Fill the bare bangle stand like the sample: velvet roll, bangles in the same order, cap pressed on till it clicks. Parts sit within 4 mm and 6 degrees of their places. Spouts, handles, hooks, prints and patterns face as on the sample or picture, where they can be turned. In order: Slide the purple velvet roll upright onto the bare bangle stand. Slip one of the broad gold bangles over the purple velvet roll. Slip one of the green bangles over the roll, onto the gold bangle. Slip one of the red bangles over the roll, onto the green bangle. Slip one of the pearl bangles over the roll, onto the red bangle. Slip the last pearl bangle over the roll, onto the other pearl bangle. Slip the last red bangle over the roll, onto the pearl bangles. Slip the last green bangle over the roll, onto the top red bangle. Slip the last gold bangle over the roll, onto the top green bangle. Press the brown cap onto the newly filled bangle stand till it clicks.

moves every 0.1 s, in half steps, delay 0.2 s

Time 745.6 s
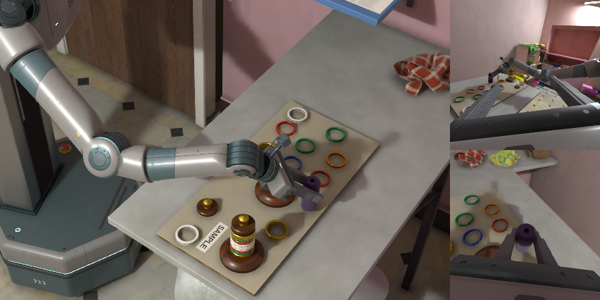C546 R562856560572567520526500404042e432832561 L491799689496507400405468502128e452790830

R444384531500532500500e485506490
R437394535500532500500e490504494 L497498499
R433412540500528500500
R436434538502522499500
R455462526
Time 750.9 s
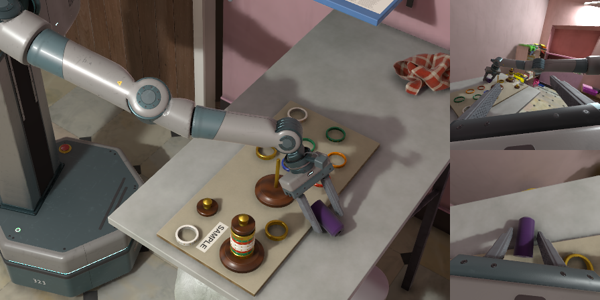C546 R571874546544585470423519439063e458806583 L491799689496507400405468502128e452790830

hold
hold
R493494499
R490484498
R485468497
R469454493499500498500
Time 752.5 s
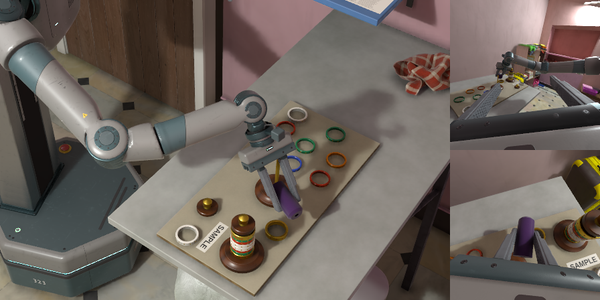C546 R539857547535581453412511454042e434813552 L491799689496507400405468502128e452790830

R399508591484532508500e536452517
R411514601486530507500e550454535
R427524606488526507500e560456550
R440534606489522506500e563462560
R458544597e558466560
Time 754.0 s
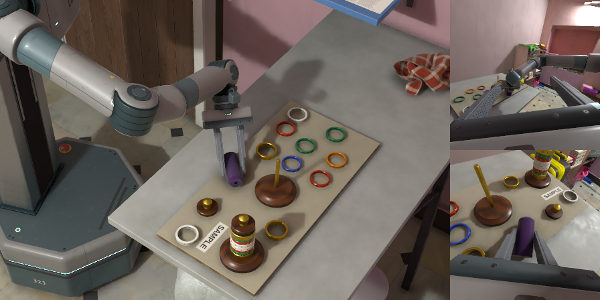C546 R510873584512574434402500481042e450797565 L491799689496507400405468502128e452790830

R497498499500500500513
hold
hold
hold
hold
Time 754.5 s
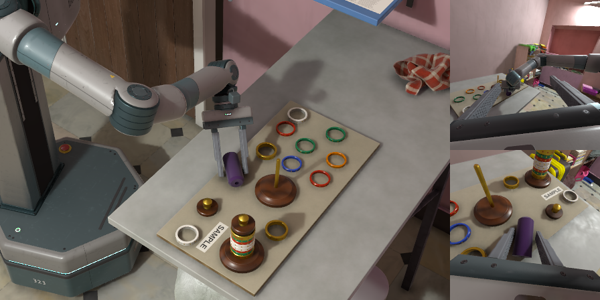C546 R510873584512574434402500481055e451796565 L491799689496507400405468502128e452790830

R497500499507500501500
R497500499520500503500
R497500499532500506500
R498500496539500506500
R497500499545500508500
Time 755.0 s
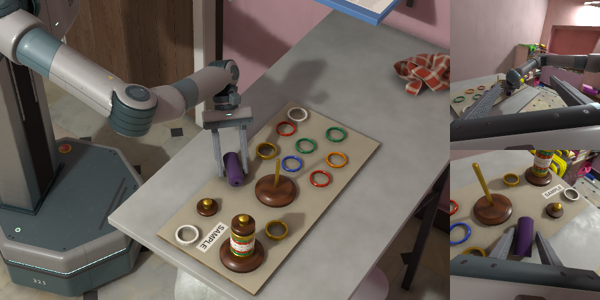C546 R510873584511578439402500481055e450796564 L491799689496507400405468502128e452790830

R498500501548500509500
R498498501548500509500
R498498501549500508500
R498498501549502508500
R498498501549502508500
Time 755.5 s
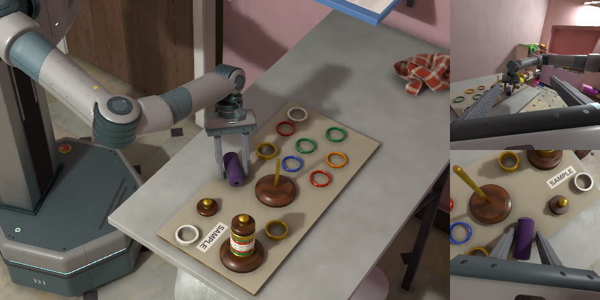C546 R510873584506594467402500481055e442795554 L491799689496507400405468502128e452791830

R497500504548500509500
R497500504548500509500
R497498504548500509500
R498498501548500509500
R498498501548500509500
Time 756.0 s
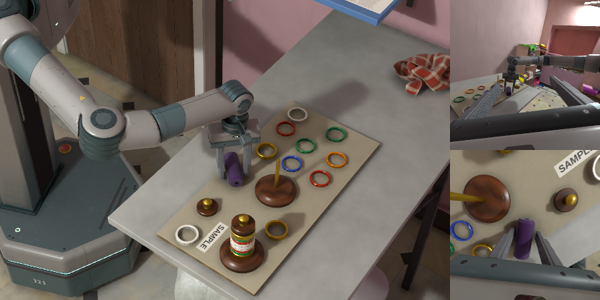C546 R510873585499600504402500482055e434798546 L491799689496507400405468502128e452790830

R498498501548500506500
R496498502548500506500
R496496502547500507500
R496498502545500508500
R498498501539500506500
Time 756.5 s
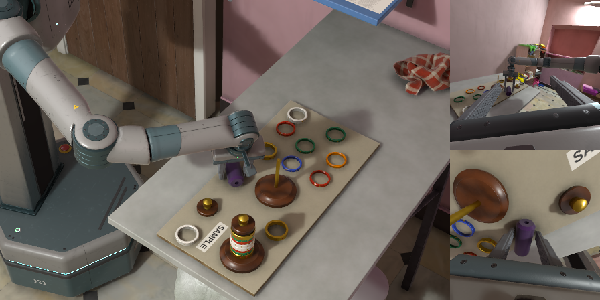C546 R510873585494593535402500482055e431803545 L491799689496507400405468502128e452790830

R498498501528500506500
hold
R496498502505500502500
hold
R497498499
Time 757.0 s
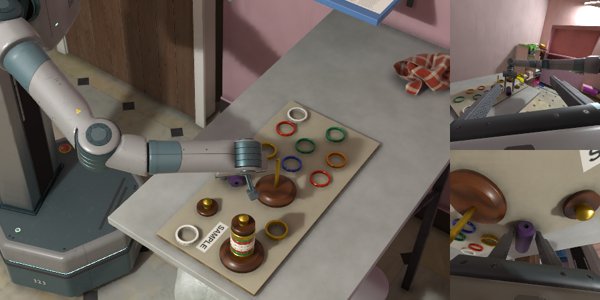C546 R510873585490583555402500482055e432807547 L491799688496507400405468502128e452790830

hold
R499498498500500500482
hold
hold
hold
R498494501500500500495
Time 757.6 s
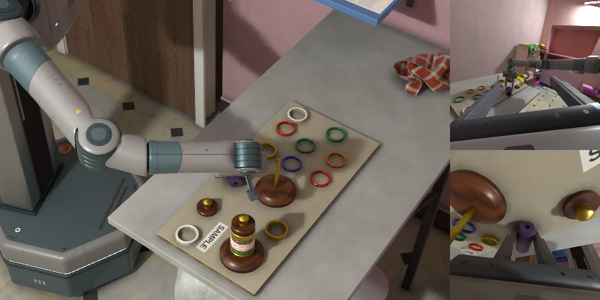C546 R510873585490583555402500482042e432808547 L491799689496507400405468502128e452790830

R499482498
R503464496499500498500
R511444492491494491500
R519432488482488482500
R525430487475484477500
R527434486471482475500
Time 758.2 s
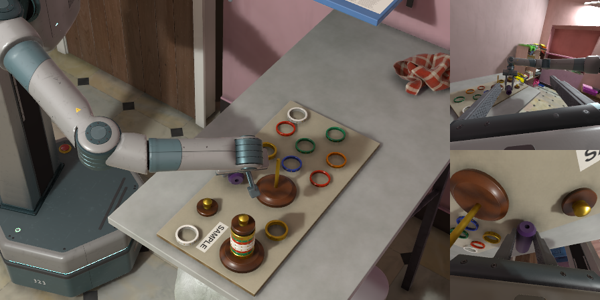C546 R511867584491585553402502480042e432803546 L491799688496507400405468502128e452790830

R527440486468480474500
R527444486468478474500
R525448487468478474500
R526450489470480473500
R524452490470480473500
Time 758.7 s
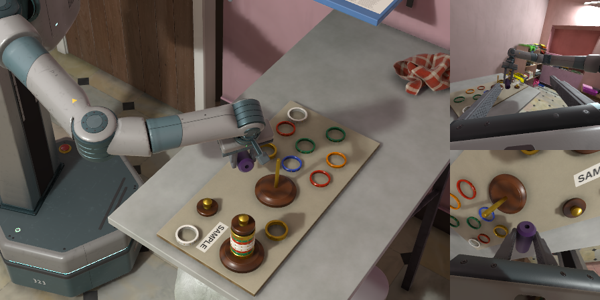C546 R517855581501595532407513465042e432793544 L491799689496507400405468502128e452791830

R522454491470480473500
R520456492468480474500
R521458493468480474500
R521458493467480472500
R521458493467478472500
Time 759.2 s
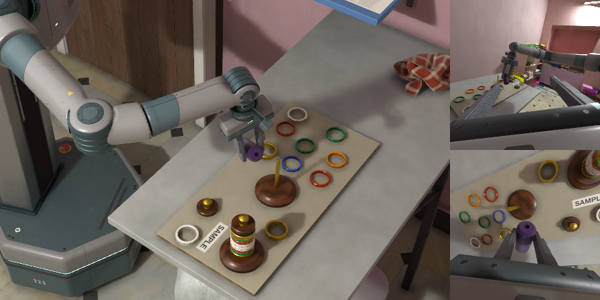C546 R523846579517598511417520448042e431787542 L491799689496507400405468502128e452791830

R519460492467478472500
R518462495468478474500
R518464495470480473500
R518464495468480474500e492484493
R519468492467480472500e492484493
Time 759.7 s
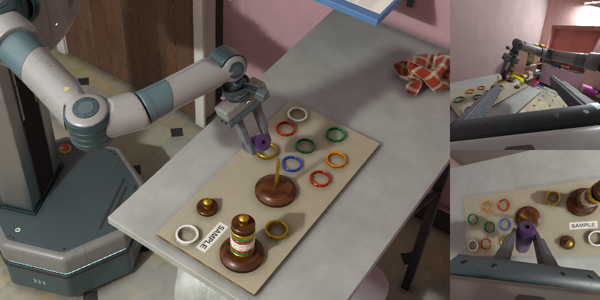C546 R527838578535593492430521431042e429783540 L491799689496507400405468502128e452791830

R519466492467478472500e492490493 Le504500498
R519468492467478472500e488494490
R519470492470478473500
R520472492467480472500
R522474491467480472500
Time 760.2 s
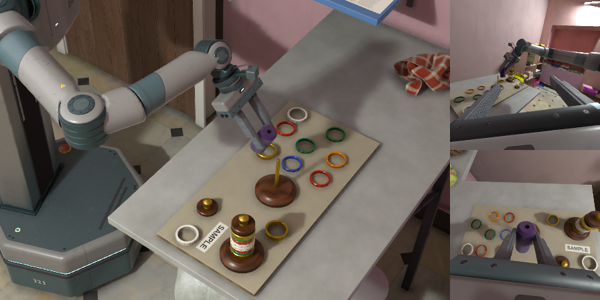C546 R532831576555581478445515418042e427781538 L491799689496507400405468502128e452791830

R525478487467480472500
R527484483471480475500
R529496478475482479500
R529508478483488484500
R520516483
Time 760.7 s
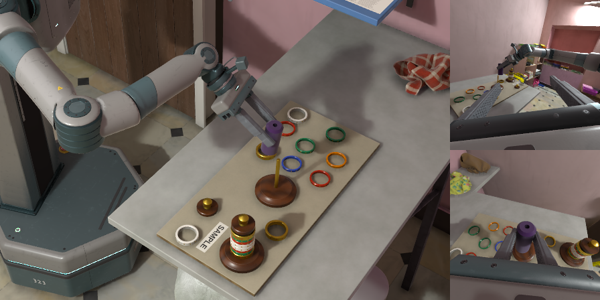C546 R537827574572563471460504408042e424783536 L491799689496507400405468502128e452791830

R511516490
R503510496
R499504498
hold
hold
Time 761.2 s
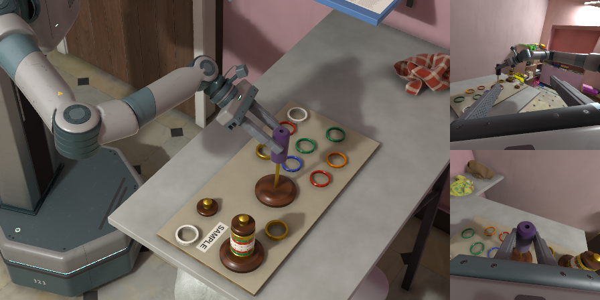C546 R541830571576557470464500407042e424786536 L491799689496507400405468502128e452791830

hold
R496502502499500498500
R496508502498500496500
R496514502
R496520500498500496500
R496534500
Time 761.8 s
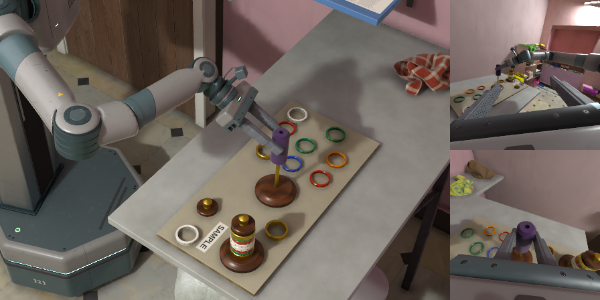C546 R541832571577556470464500407042e424787536 L491799689496507400405468502128e452791830

R497550499e503522505
R498566501
R498578501
R497582499
R497576499
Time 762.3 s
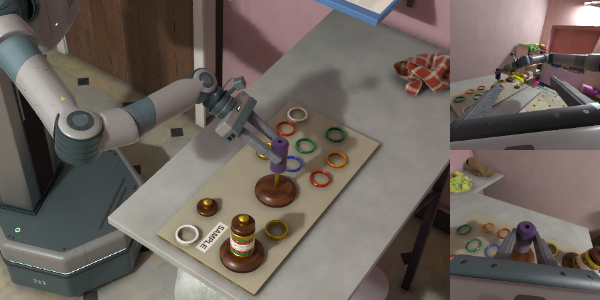C546 R541843571577555470464500407042e424792537 L491799689496507400405468502128e452790830

R497564499
R497550499
R497536499
R497522499e505508506
R497510499
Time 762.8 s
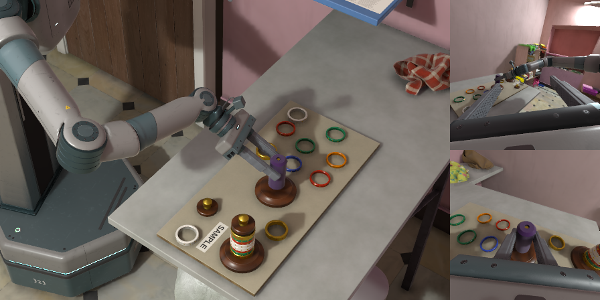C546 R541855571577555470464500407042e424800539 L491799689496507400405468502128e452790830

R498502501500500500534
hold
hold
R497500499
hold
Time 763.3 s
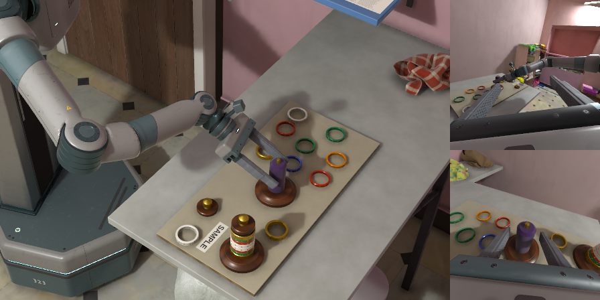C546 R541858571577555470464500407076e424801539 L491799689496507400405468502128e452790830

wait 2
R486494503
R469490505501502502500
R437482504502506504500
R411478495503508505500
R399478467505512509500e445476459
R409482435506514511500e437472457
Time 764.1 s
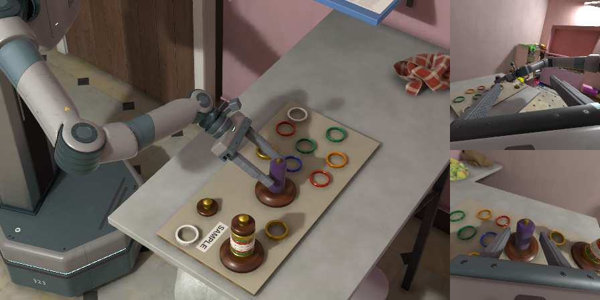C546 R535856572576557469462500407076e420800536 L491799689496507400405468502128e452790830

R448492405507516512500e446466463
R491506387507516512500
R533518386507516512500
R554526397506514511500
R558530417505512509500
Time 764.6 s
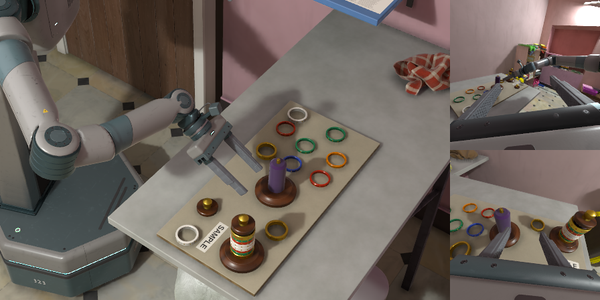C546 R523855556568563464453500412076e411795530 L491799689496507400405468502128e452790830

R553530438504508507500
R538528460
R522522477501502502500
R510514488
hold
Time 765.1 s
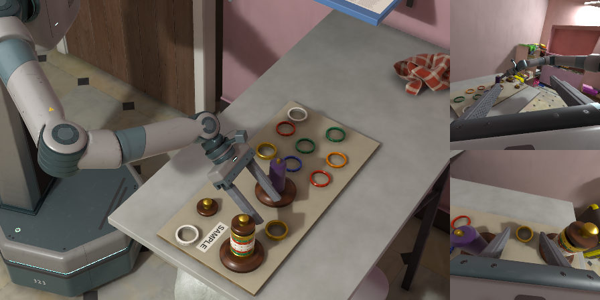C546 R533861542562569462447500415076e415796533 L491799688496507400405468502128e452790830

R500500500
hold
hold
hold
R504510498
R509524495e517506511
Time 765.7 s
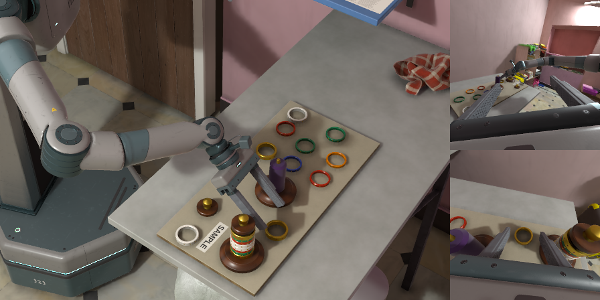C546 R534863541562569461447500415076e416797533 L491799689496507400405468502128e452790830

R514536493500502500500e523516517
R517542489e524520519
R517538489
R513534491
R509522495
